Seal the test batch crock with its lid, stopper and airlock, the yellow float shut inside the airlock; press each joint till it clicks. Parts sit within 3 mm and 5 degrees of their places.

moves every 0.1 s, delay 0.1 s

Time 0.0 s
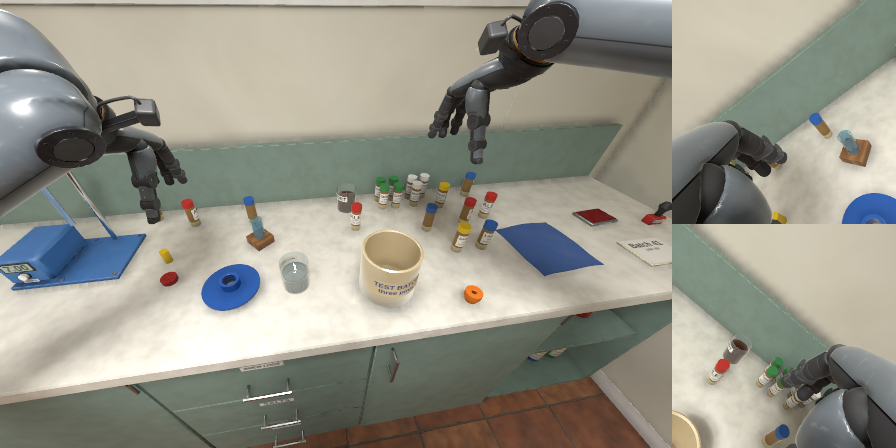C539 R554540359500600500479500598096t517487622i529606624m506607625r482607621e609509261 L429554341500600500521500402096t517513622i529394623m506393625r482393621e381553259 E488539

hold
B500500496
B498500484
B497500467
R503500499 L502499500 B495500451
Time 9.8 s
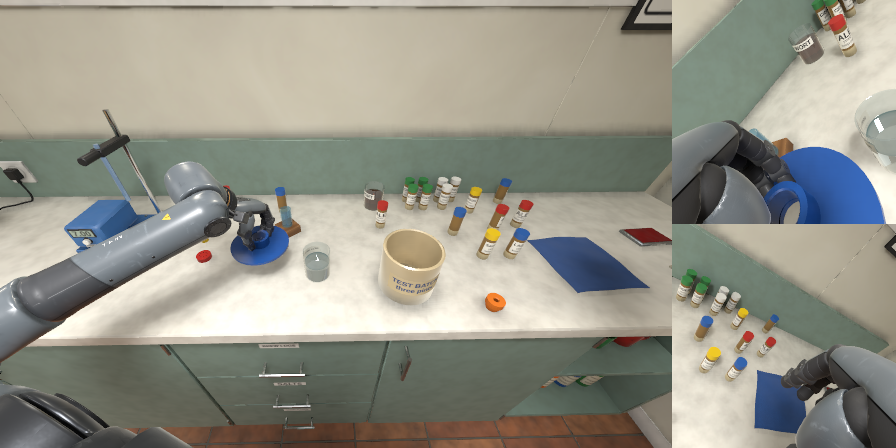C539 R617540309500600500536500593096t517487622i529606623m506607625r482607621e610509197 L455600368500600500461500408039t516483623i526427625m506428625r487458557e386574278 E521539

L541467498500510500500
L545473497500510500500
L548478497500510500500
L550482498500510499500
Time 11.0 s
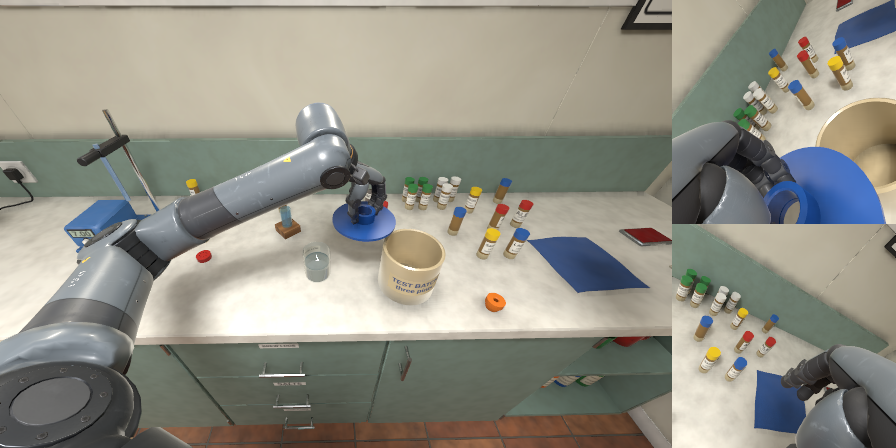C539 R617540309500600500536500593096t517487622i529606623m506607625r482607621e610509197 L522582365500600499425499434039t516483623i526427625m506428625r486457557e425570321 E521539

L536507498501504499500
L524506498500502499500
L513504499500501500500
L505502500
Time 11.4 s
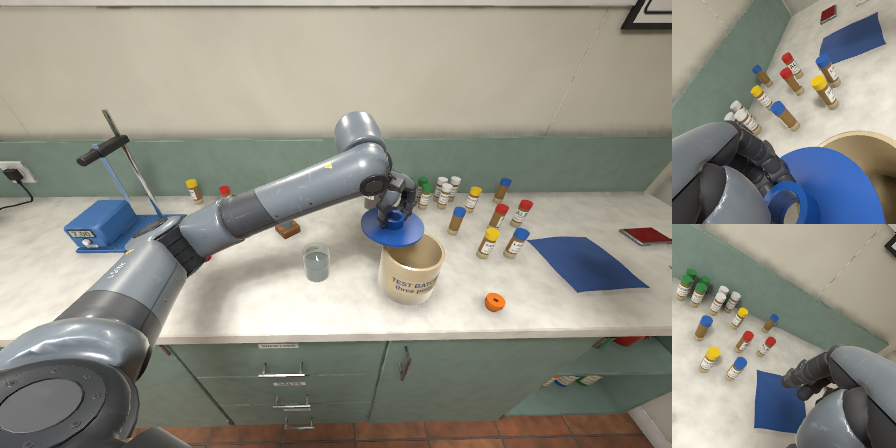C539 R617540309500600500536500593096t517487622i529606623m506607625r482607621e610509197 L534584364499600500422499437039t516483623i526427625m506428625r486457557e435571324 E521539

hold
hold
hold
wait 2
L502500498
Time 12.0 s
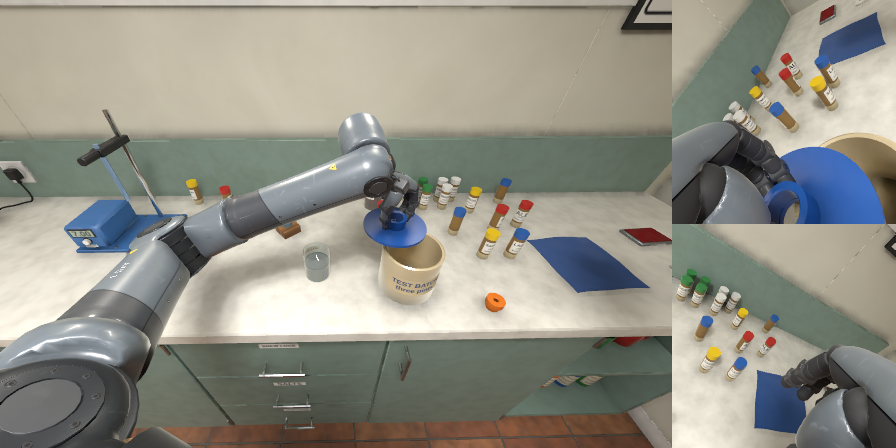C539 R617540309500600500536500593096t517487622i529606623m506607625r482607621e610509197 L534585364500600500422500437039t516483623i526427625m506428625r486457557e435571324 E521539

L505502496
L511504494500500499500
L515506492
L518508490
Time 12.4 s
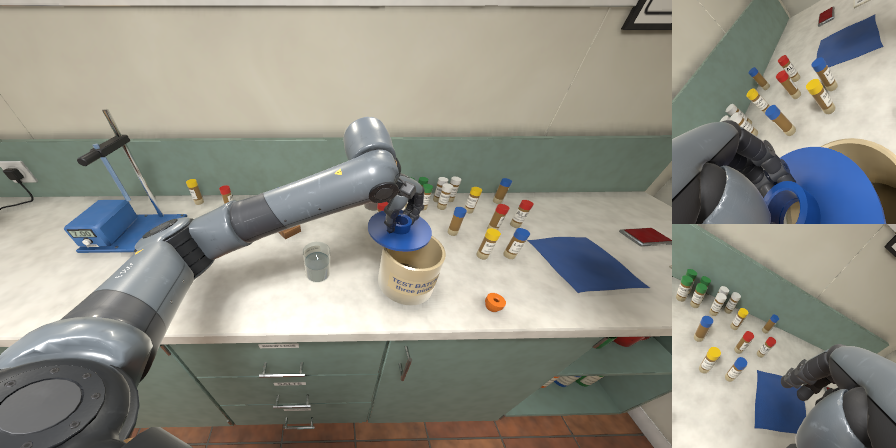C539 R617540309500600500536500593096t517487622i529606623m506607625r482607621e610509197 L539587362501600500422500437039t516483623i526427625m506428625r486457557e438572325 E521539

L519509489500501499500
L515509492
L510509495
L505509497
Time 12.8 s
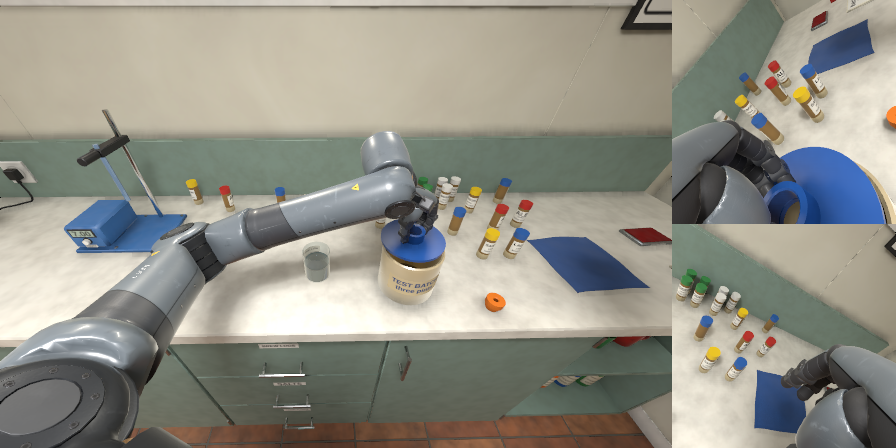C539 R617540309500600500536500593096t517487622i529606623m506607625r482607621e610509197 L545590359501600500422501438039t516483623i526427625m506428625r486457557e441574325 E521539

L502509498
L501508499
L500506499
hold
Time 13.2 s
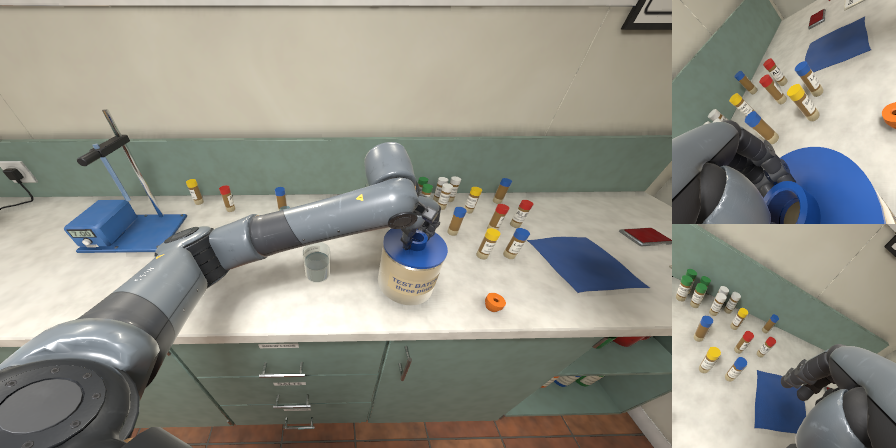C539 R617540309500600500536500593096t517487622i529606623m506607625r482607621e610509197 L546594358501600500421501438039t516483623i526427625m506428625r486457557e442576324 E521539

L500500500
hold
hold
L500504500
L500509500
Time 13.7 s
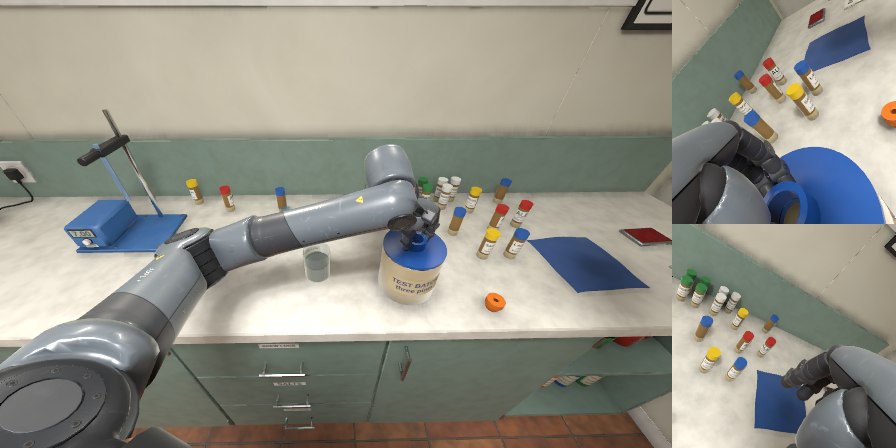C539 R617540309500600500536500593096t517487622i529606623m506607625r482607621e610509197 L546595358501600500421501438039t516483623i526428625m506428625r486457557e442576324 E521539

L500512500
L500516500
hold
L500516500
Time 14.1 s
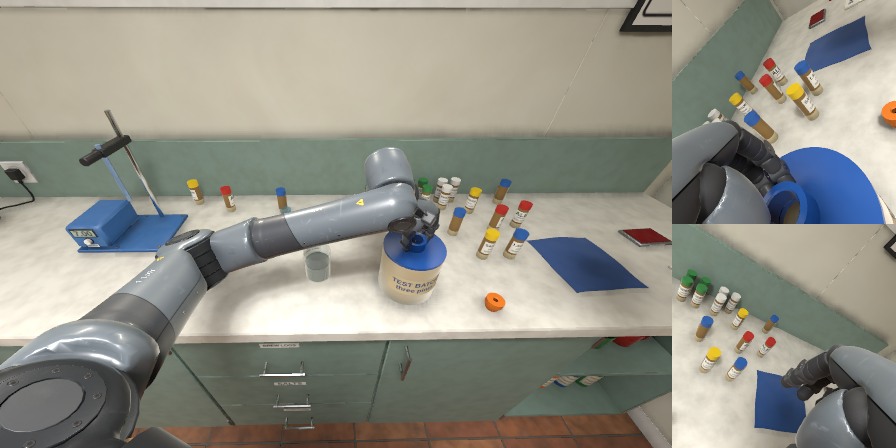C539 R617540309500600500536500593096t517487622i529606623m506607625r482607621e610509198 L547596359502600500422502438039t516483623i526428625m506428624r486457557e443577325 E521539

hold
hold
L499519501
L499522501
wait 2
L499522500
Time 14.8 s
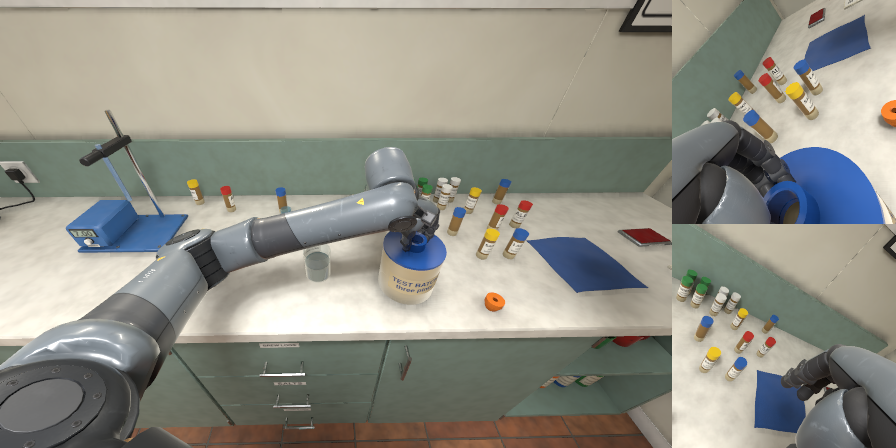C539 R617540309500600500536500593096t517487622i529606623m506607625r482607621e610509198 L546596359501600500422501438039t516483623i526427625m506428625r486457557e443577325 E521539

hold
L500520500
L500511500
L499501500t502478496i499512498m500511497
L499499500t501492499i500504499m500504499
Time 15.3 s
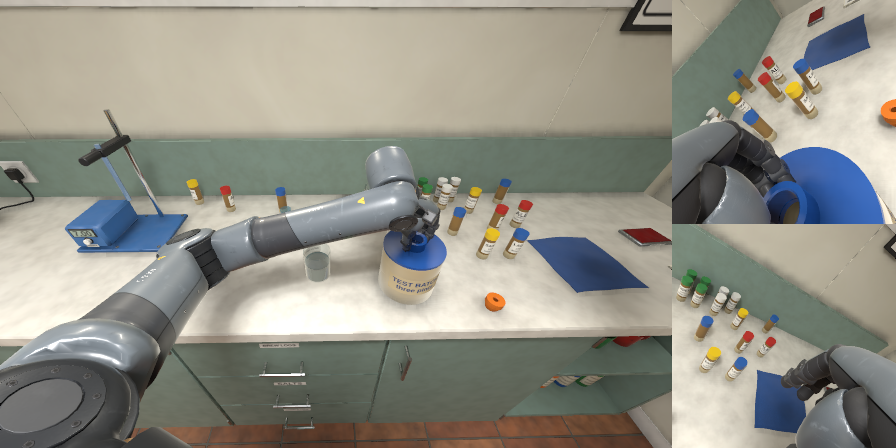C539 R617540309500600500536500593096t517487622i529606623m506607625r482607621e610509198 L546595358501600500422500438039t516483623i526427625m506428625r486457557e443577325 E521539

L499498500t500501500i500499500m500499500
hold
Lt500501500i500498500m500498500
L500499500t500502500i500498500m500498500
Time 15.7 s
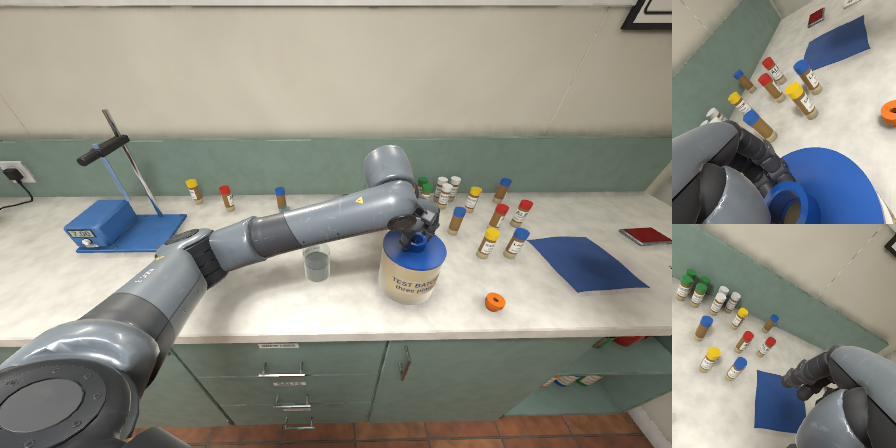C539 R617540309500600500536500593096t517487622i529606623m506607625r482607621e610509197 L546595358501600500422501438044t516485623i526425625m506425625r486457557e442577324 E521539

Lt500505500i501495500m500494500r500501502
Lt500508500i501491500m500490500r500501505
Lt501505500r500501505
Lr500501506
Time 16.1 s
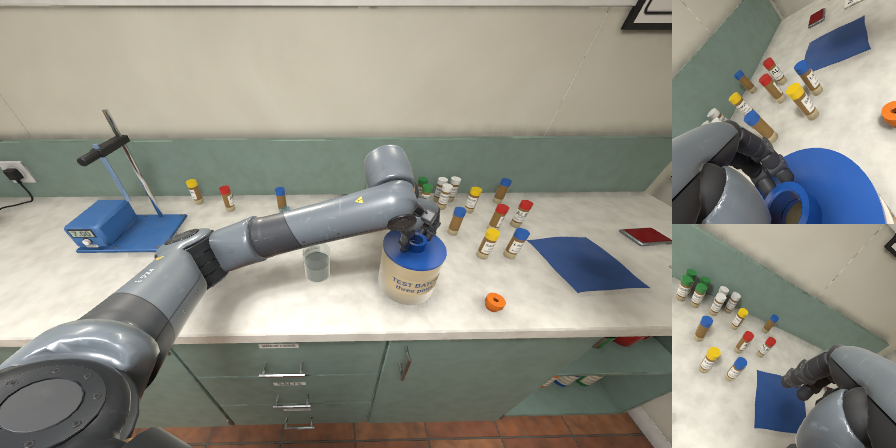C539 R617540309500600500536500593096t517487622i529606623m506607625r482607621e610509197 L546595358501600500422501438057t516491623i527418625m506417625r487458560e442577324 E521539

L500500500r500501505
L500495500r500501504
L500489500
L501482499t500499500
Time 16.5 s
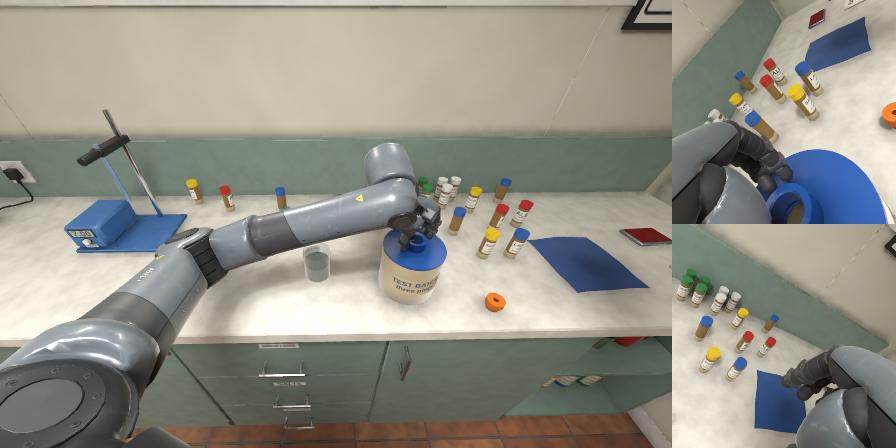C539 R617540309500600500536500593096t517487622i529606623m506607625r482607621e610509197 L546592358501600500421501438061t517492623i527415625m506415625r487460566e443576324 E521539

L504478498
L514479495500501500500
L525484491500502500500t500497500i500502500m500503500
L536495487500503500500t500495500m500502499e530492504
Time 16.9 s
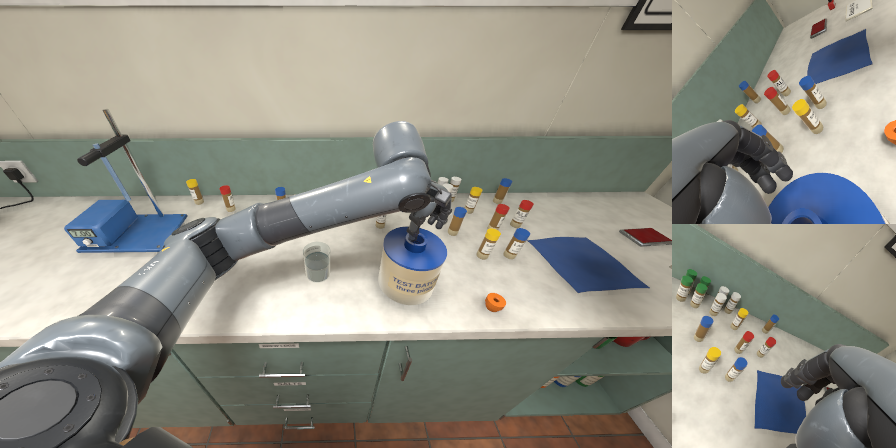C539 R617540309500600500536500593096t517487622i529606623m506607625r482607621e610509197 L550585356502600500421501439060t517492623i527415625m506415625r487460566e447572326 E521539

L544507484500505501500t501486500i500506500m500507499r500500498e534493502
L546516483501506500500t500496500i500502500m500502500r500500501e536498499
L544521483501505500500t500503500m500500501r500500501e534504495
L542526484500505500500i500498500
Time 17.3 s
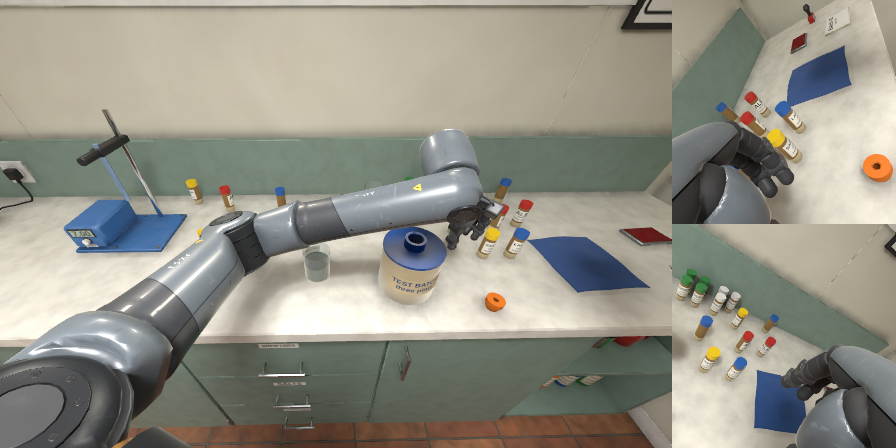C539 R617540309500600500536500593096t517487622i529606623m506607625r482607621e610509197 L571589349500600500416500445049t517484624i527419625m506419625r487460567e465570326 E521539

L540529485500506500500i500499500m500499500
L537533486500506500500
L533535488500505499500
L526534491501504499500
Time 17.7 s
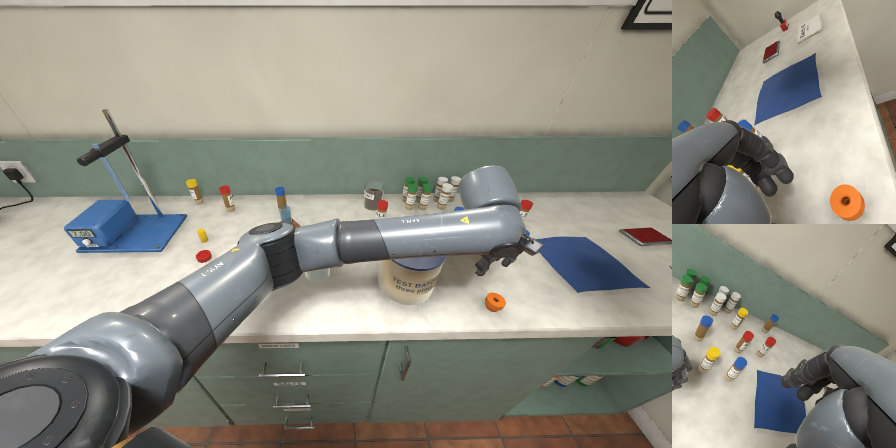C539 R617540309500600500536500593096t517487622i529606623m506607625r482607621e610509197 L588603343499600499412499453054t517488624i527418625m506418625r487460567e478573322 E521539

L517531493501503499500
L509523496
L503514498500501499500
L500507500
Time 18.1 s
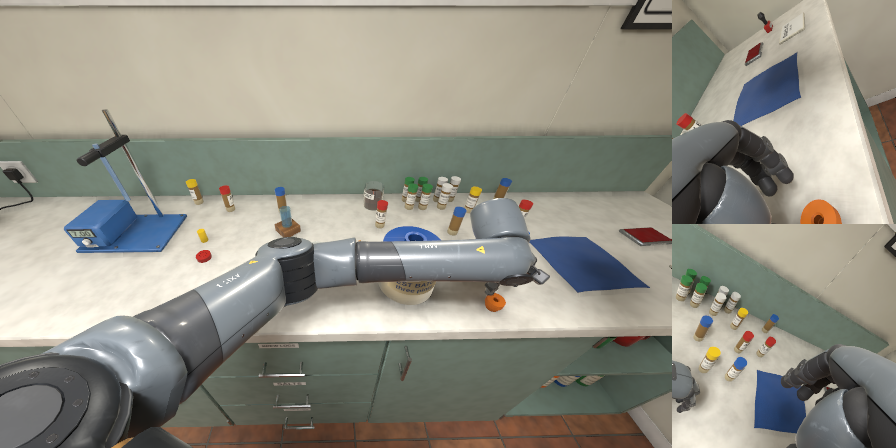C539 R617540309500600500536500593096t517487622i529606623m506607625r482607621e610509197 L593613341500600500411500455054t517488624i527418625m506418625r487460567e482576319 E521539

L500502500500500500500
hold
hold
L501503500
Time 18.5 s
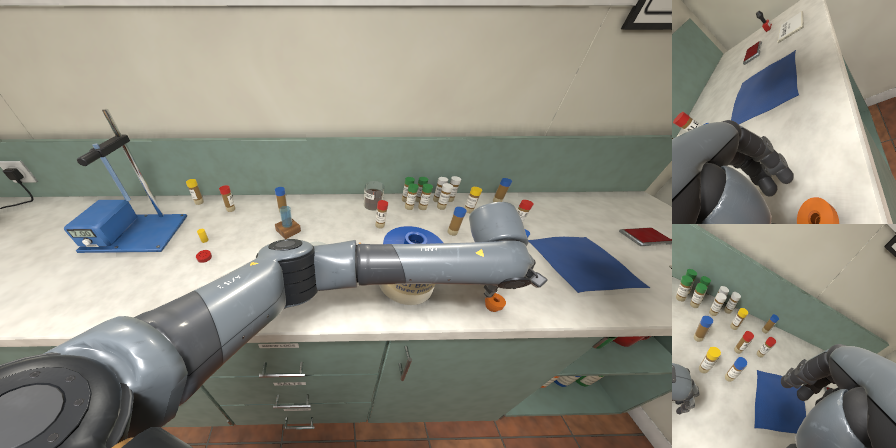C539 R617540309500600500536500593096t517487622i529606623m506607625r482607621e610509197 L593614341500600500410500455054t517488624i527418625m506418625r487460567e482577318 E521539

L502506500
L503512499
L504517499
L503520500
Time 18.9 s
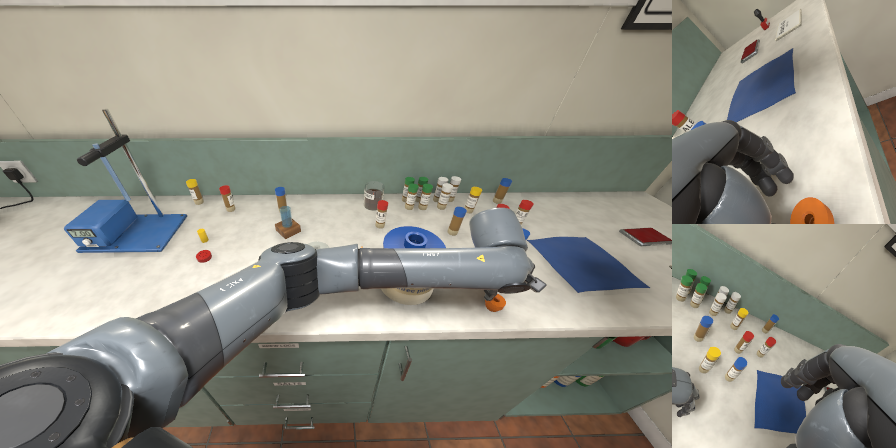C539 R617540309500600500536500593096t517487622i529606623m506607625r482607621e610509197 L594619341500600500410500455054t517488624i527418625m506418625r487460567e483579317 E521539

L501519500t500497500i500503500m500503500
L500514500t500491500i499508500m500508500
L500509500t500488500i499512500m500512500
Lt500489500i499512500m500512500
